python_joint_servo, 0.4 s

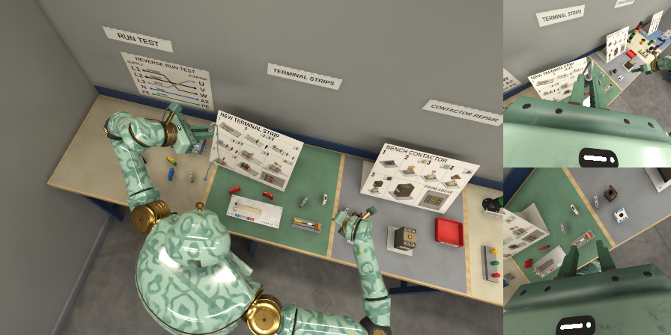R joints 109 65 -92 112 -119 94 -160, 490 -294 313, 36 13 -93, 3 -99 -13, 34. L joints 129 58 -48 121 145 -122 91, 334 212 636, 77 -35 -53, -41 -91 1, 12. Torso joints 393. Base. Camera 26 -160 1415, 35 23 -91, 62 -79 4
right.servo_j([1.900, 1.133, -1.600, 1.958, -2.069, 1.634, -2.797])
right.gripper.move(0.034)
left.servo_j([2.255, 1.004, -0.835, 2.103, 2.529, -2.124, 1.593])
left.gripper.move(0.012)
torso.move(0.393)
base.move(0.000, 0.000, 0.000)

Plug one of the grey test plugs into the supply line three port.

right.servo_j([1.901, 1.131, -1.600, 1.960, -2.070, 1.635, -2.795])
left.servo_j([2.254, 1.007, -0.833, 2.104, 2.529, -2.124, 1.591])
left.gripper.move(0.000)
base.move(-0.008, 0.097, 0.091)
